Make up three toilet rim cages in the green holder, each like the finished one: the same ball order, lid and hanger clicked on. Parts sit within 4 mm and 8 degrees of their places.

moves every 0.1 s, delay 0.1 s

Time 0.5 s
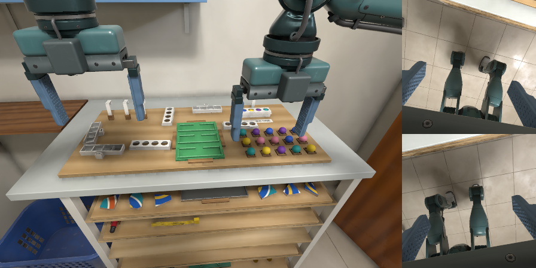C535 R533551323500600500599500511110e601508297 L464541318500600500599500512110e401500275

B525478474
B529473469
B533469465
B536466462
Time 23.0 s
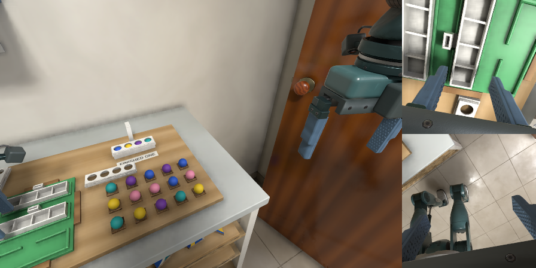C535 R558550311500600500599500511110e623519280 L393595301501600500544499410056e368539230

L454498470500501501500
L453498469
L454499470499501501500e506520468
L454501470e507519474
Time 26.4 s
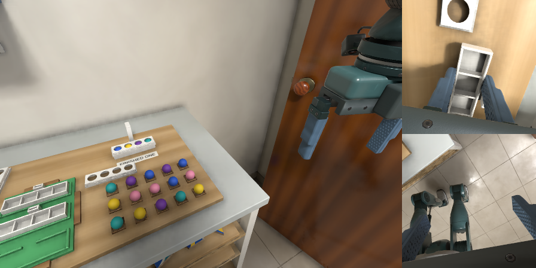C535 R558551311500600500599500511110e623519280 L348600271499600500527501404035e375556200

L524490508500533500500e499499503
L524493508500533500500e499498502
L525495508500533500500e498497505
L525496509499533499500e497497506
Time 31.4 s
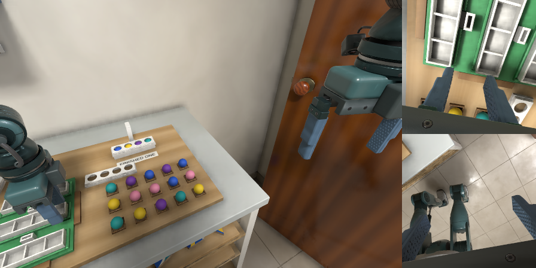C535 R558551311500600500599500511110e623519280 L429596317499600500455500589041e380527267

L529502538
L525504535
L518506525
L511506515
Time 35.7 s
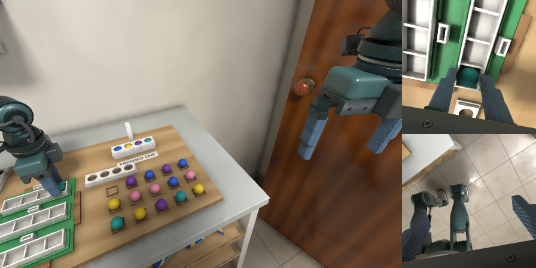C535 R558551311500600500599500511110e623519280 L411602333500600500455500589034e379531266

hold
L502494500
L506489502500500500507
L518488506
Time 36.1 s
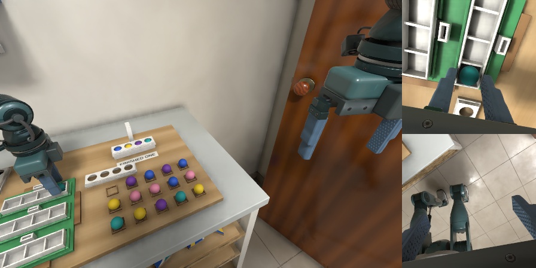C535 R558551311500600500599500511110e623519280 L412599333500600500455500589034e379530267

L530491510e514491519
L541493513e520491526
L549495515e525492530
L551497515
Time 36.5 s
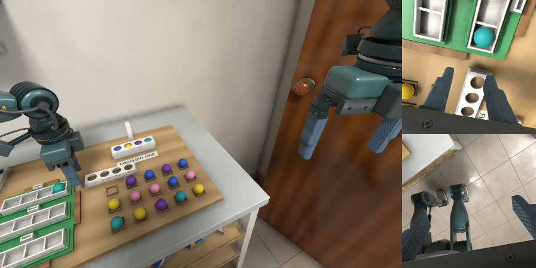C535 R558550311500600500599500511110e623519280 L429596339500600500455500589041e387526277

L552498516
L552499516
L553500516
L552501516
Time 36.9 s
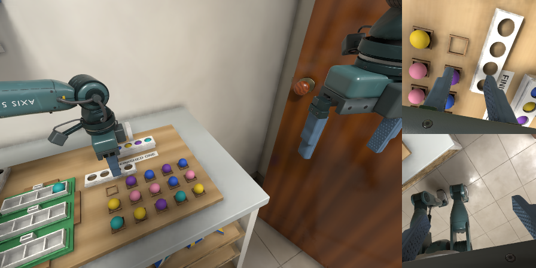C535 R558550311500600500599500511110e623519280 L452595346500600500455500589041e402526291

L551502516
L548503514e541502521
L542504513e537503516
L531506510e528505511
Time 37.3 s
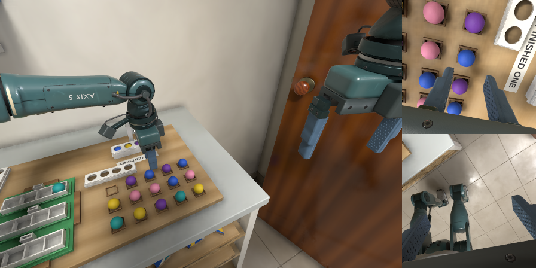C535 R558550311500600500599500511110e623519280 L473597352500600500455500589041e420527300

L519507506e518505507
L508504503
hold
hold
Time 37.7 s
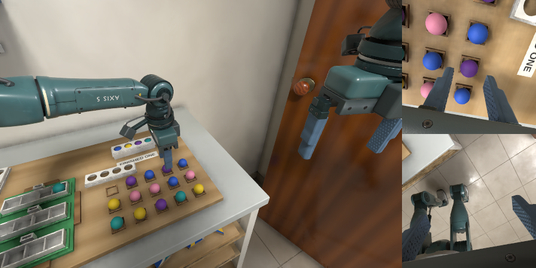C535 R558551311500600500599500511110e623519280 L478599354500600500455500589041e425528302

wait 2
L499504500
L499508499
L499512499
L499514500
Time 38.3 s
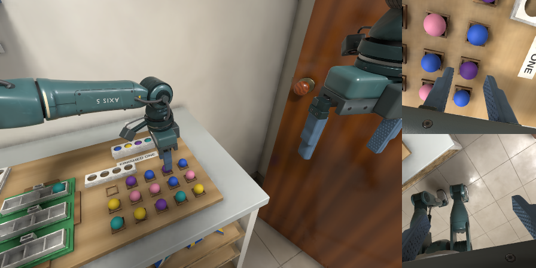C535 R558551311500600500599500511110e623519280 L478602353500600500455500589041e425530302

L500512500
L500509500
hold
L500501500
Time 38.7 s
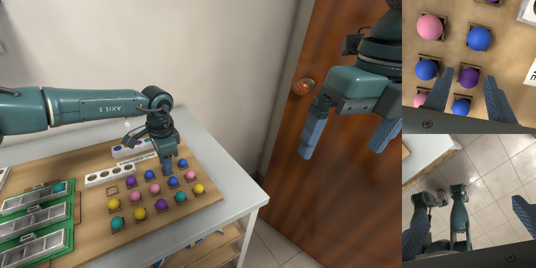C535 R558551311500600500599500511110e623519280 L477606353500600500455500589041e425532303

L501500500500500500483
hold
L500500500
hold
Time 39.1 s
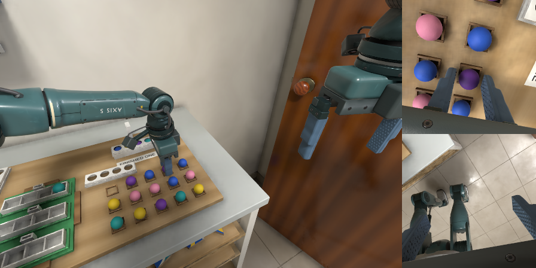C535 R558551311500600500599500511110e623519280 L478606353500600500455500589026e425532303

hold
hold
L499493500
L495485499
L484480494
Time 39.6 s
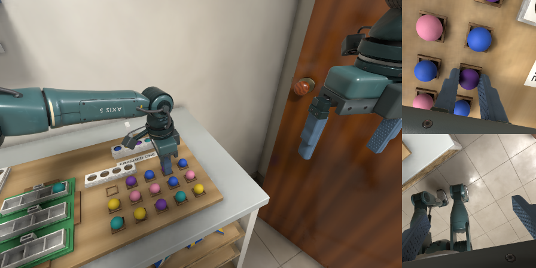C535 R558551311500600500599500511110e623519280 L477604353500600500455500589026e424530302

L471480490
L460482487
L454486485
L451491484
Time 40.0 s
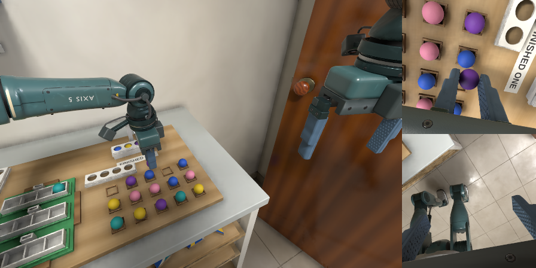C535 R558551311500600500599500511110e623519280 L463596349500600500455500589026e409526295

L450493484e462494473
L450495484e465495472
L451496484
L450498483
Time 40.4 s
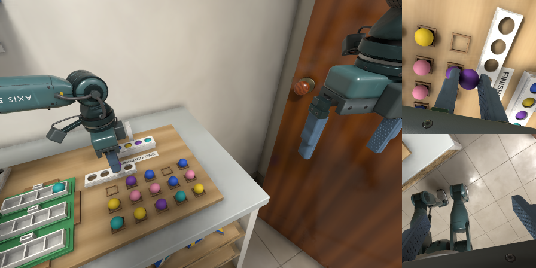C535 R558551311500600500599500511110e623519280 L438592341500600501455500589026e392524282

L450500484
L450502484
L451504484
L455507485
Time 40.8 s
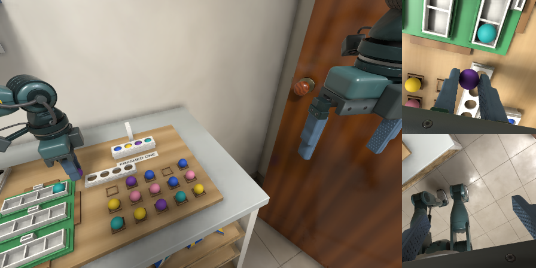C535 R558551311500600500599500511110e623519280 L419593334500600500455500589026e380527268

L460509487e486505476
L472511491
L485510496
L494507498
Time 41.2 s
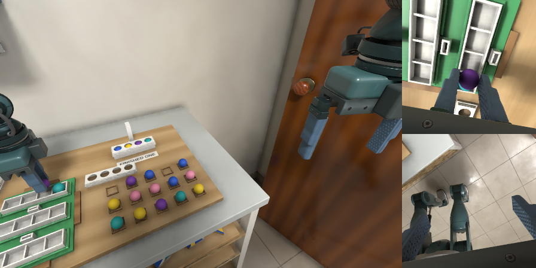C535 R558551311500600500599500511110e623519280 L404597330500600500455500589026e376530260

hold
hold
hold
L500504500
L500507500
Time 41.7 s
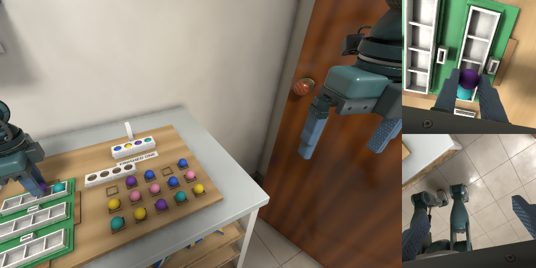C535 R558551311500600500599500511110e623519280 L403598329500600500455500589026e376530260

L500508500
L500506501500500500508
L500504500
L500502500
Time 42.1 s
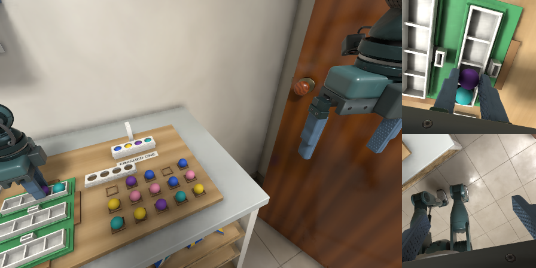C535 R558551311500600500599500511110e623519280 L403601329500600500455500589034e376531261

hold
hold
hold
L501493500
L505487499500500500507
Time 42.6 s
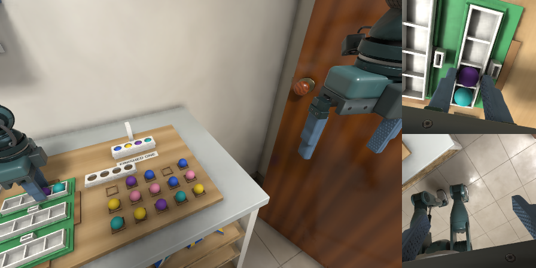C535 R558551311500600500599500511110e623519280 L403601329500600500455500589034e376531261

L519486497
L533488496
L544491495
L551496494e513490520
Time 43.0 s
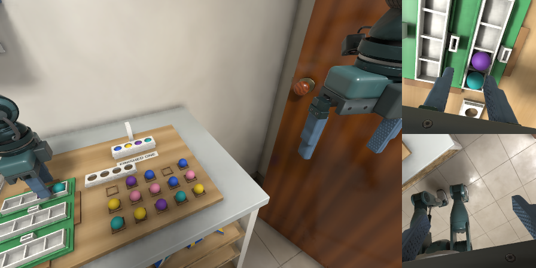C535 R558551311500600500599500511110e623519280 L414595328500600500455500589041e378528264

L554500493e516490523
L553503493e518493525
L550505494e519495525
L545506495
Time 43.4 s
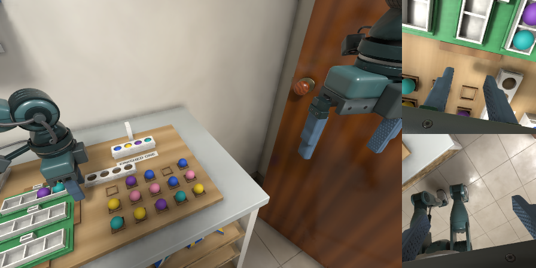C535 R558551311500600500599500511110e623519280 L437596325499600500455500589041e386525275

L533507496
L519507498
L508505499
L502502499
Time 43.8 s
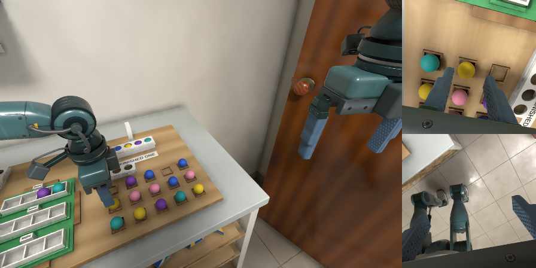C535 R558551311500600500599500511110e623519280 L449599323499600500455500589041e391525280

hold
hold
L499506500
L499513500500499499500
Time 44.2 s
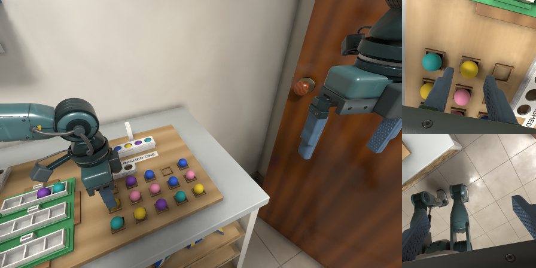C535 R558551311500600500599500511110e623519280 L449600323500600500455500589041e390525280

L499516500
L500514500
L500508500
L500503500
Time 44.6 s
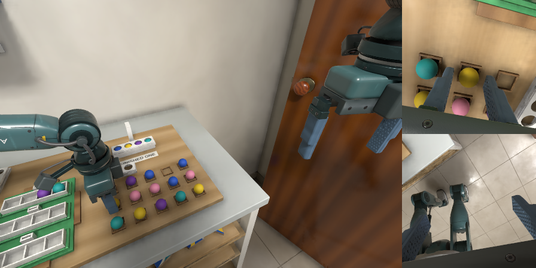C535 R558551311500600500599500511110e623519280 L449605323501600500454500589041e390528281

hold
L500500500499500500483
hold
hold
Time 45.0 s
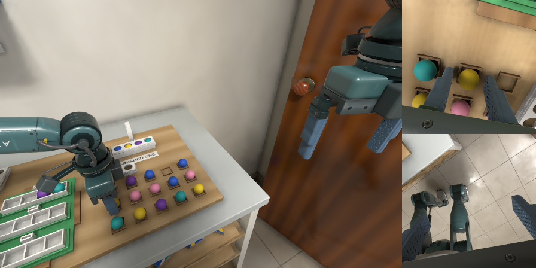C535 R558551311500600500599500511110e623519280 L449606323501600499454501589033e390528281

hold
hold
hold
L499494500
L495487500
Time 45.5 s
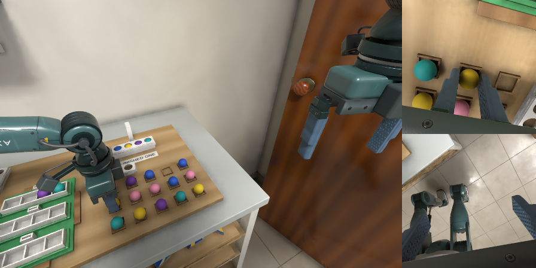C535 R558551311500600500599500511110e623519280 L449605323501600499454501589025e390528281

L483483501
L470481501
L460484502e481494474
L452488502
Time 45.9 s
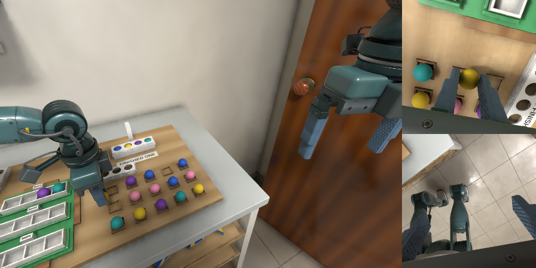C535 R558551311500600500599500511110e623519280 L440598324501600499454501589025e384526273

L450492502500501501500
L449494502
L450496503
L450499502
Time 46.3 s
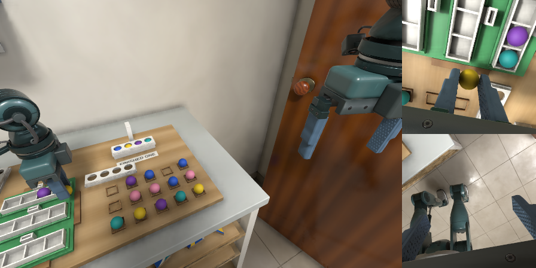C535 R558550311500600500599500511110e623519280 L418594325500600500455501589025e377528261

L453503501
L460506502e494504487
L473508502e497502493
L485508501
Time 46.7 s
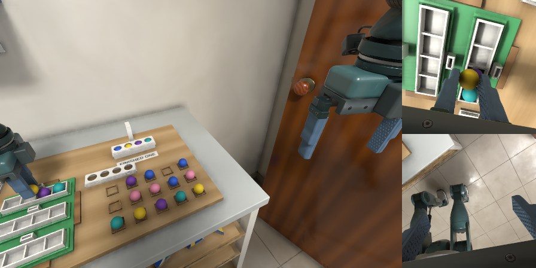C535 R558550311500600500599500511110e623519280 L399596326500600499455501589025e374531255

L493506500
hold
hold
hold
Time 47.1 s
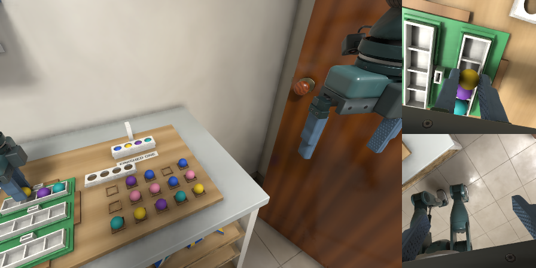C535 R558550311500600500599500511110e623519280 L396598326500600500455500589025e373531255

hold
L500504500
L500508500
L500508500
L500506500500500500508
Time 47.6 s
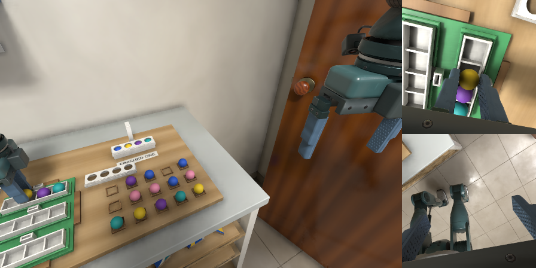C535 R558550311500600500599500511110e623519280 L396600326500600499455500589025e374532255

L500504500
hold
hold
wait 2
L501494500
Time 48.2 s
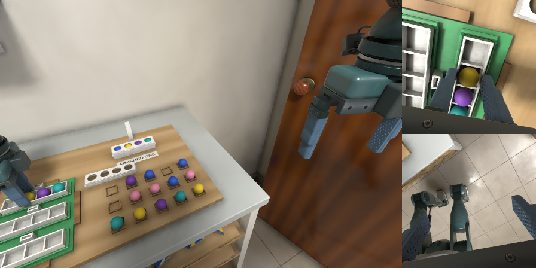C535 R558550311500600500599500511110e623519280 L396601326500600499455500589033e374532255

L504489501500500500507
L515488505
L527490510
L538492514
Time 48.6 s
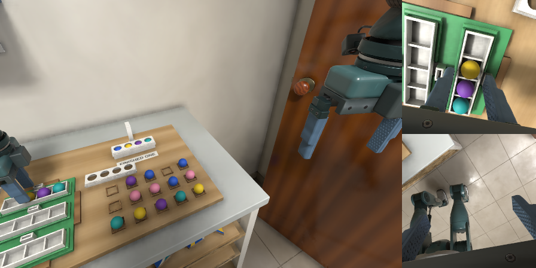C535 R558550311500600500599500511110e623519280 L401597327500600500455500589040e375530259

L544494516e516489528
L547496517e520489531
L548497518e523492533
L549498518e525494532
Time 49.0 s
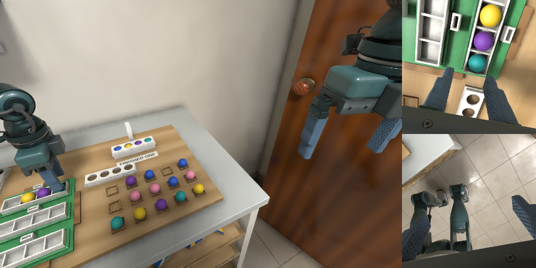C535 R558550311500600500599500511110e623518280 L420595334500600499455500589040e384526273

L549498518
L548498518
L549499518
L549500518
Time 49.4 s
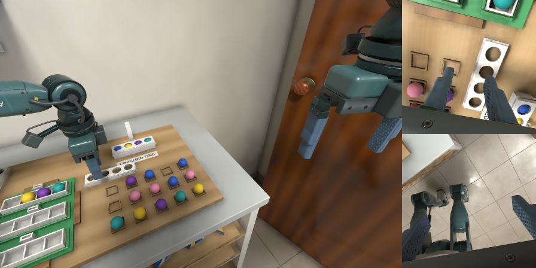C535 R558550311500600500599500511110e623519280 L441594342500600499455501589040e397525287

L549500517
L548501517
L548502517e541502522
L547503517e543502519
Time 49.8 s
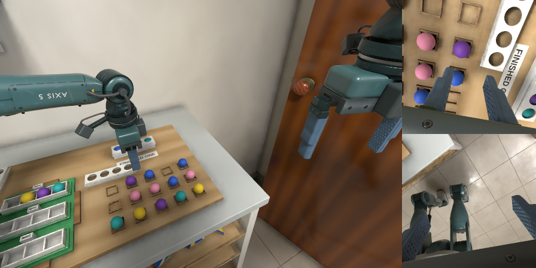C535 R558550311500600500599500511110e623518280 L463594350500600499455501589040e415526298

L547503518
L544505516
L539506514
L528507510
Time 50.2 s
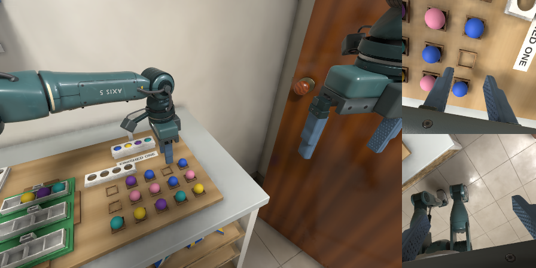C535 R558550311500600500599500511110e623519280 L483596357500600499455501589040e434529304

L517508506
L507505503
hold
hold
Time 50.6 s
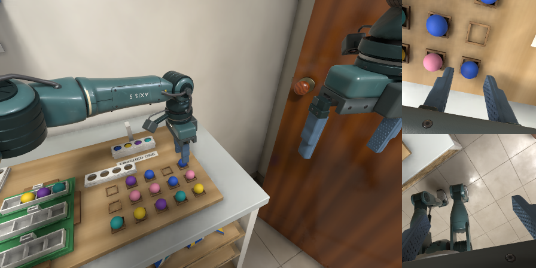C535 R558550311500600500599500511110e623519280 L489599359500600499455501589040e439532305

hold
hold
L499506501
L499513501500499500500
L500516500
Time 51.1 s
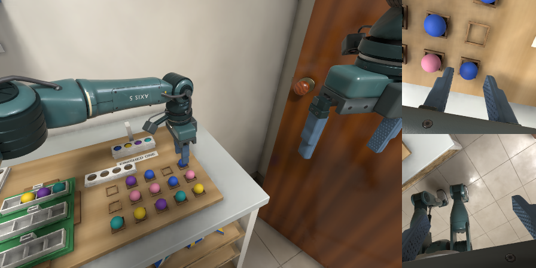C535 R558550311500600500599500511110e623519280 L489601360500600499454501589040e439533305

L500515500
L500509500
L500503500
hold
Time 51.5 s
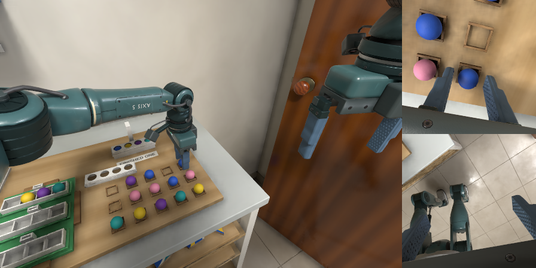C535 R558550311500600500599500511110e623519280 L489605359500600499454501589040e439535306

L500500500500500500483
L500500500
hold
hold
hold
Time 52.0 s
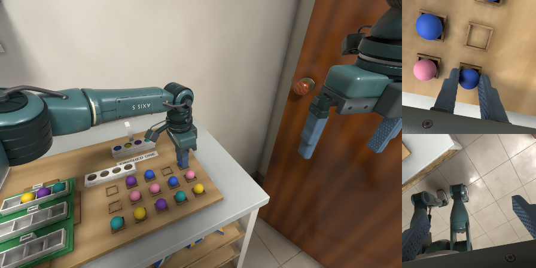C535 R558550311500600500599500511110e623519280 L489606359500600499454501589025e439535305

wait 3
L498493499
L494486498
L481483493
L467484487
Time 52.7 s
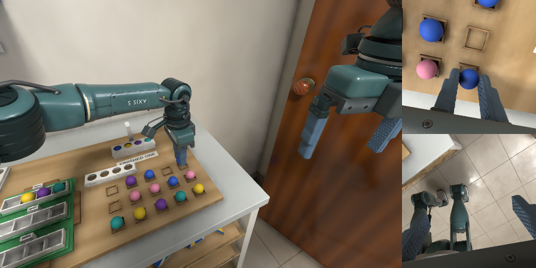C535 R558550311500600500599500511110e623519280 L485601358500600499454500589025e434532305

L456486484
L452488482
L449490481e452488479
L449493481e455489476
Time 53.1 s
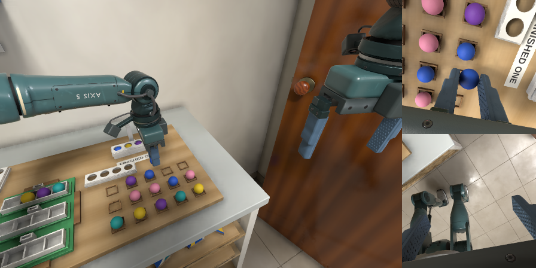C535 R558550311500600500599500511110e623519280 L465595350500600500454500589025e413526297

L449495481
L449495481
L449495481
L449496481
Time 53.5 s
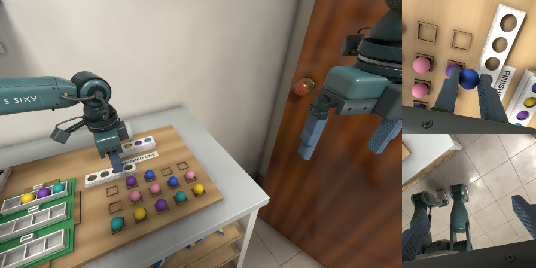C535 R558551311500600500599500511110e623519280 L442593342500600500454500589025e395525285

L449498481500501500500
L448499481e470501464
L449500481
L450500481
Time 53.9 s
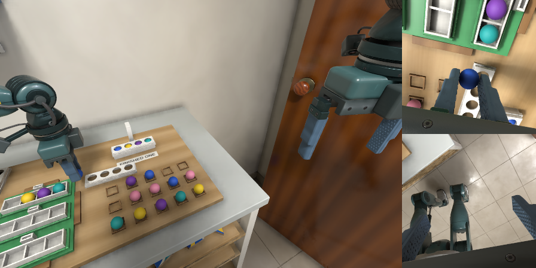C535 R558551311500600500599500511110e623519280 L419592334501600500455500589025e381526269

L449502481
L449503481
L453506482
L458509484
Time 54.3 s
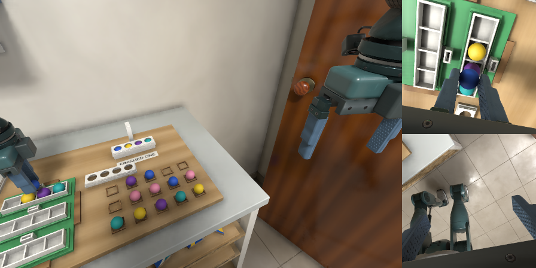C535 R558551311500600500599500511110e623519280 L398594325501600500455500589025e373531254

L471511489
L484511494
L493507498500500501500
hold
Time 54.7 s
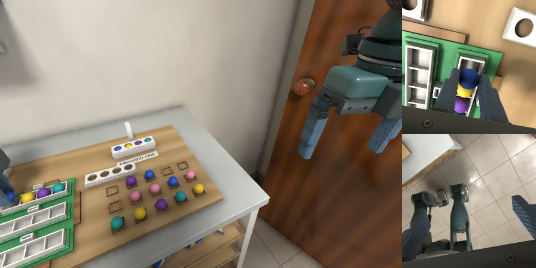C535 R558551311500600500599500511110e623519280 L389598322500600500455500589025e371533249

hold
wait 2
L501503501
L501507501
L500508501
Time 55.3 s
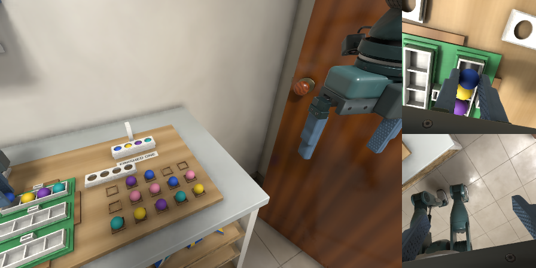C535 R558551311500600500599500511110e623519280 L389599322500600500455500589025e371534250

L500506500500500500508
L500504500
hold
hold
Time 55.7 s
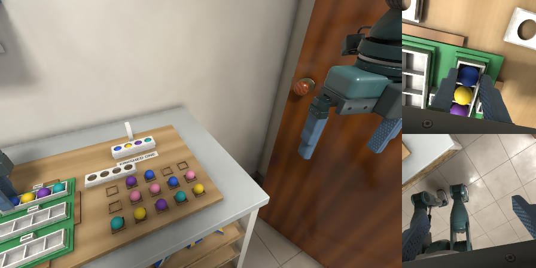C535 R558551311500600500599500511110e623519280 L389601322500600500455500589033e372534250

hold
hold
L501493500e501494501
L505487499500500500507
L517485497
